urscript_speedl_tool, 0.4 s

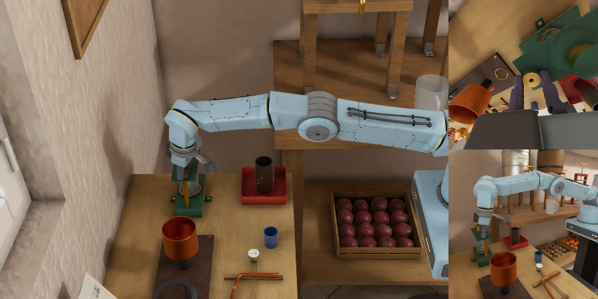R -179 1057 1225, -15 99 5, 40 1 92, 25. Camera 1224, -4 62 78, 100 6 0

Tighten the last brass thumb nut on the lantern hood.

speedl(in_tool([0.022, 0.008, -0.001, -0.01, 0.13, 1.89]), a=5)
rq_move(201)
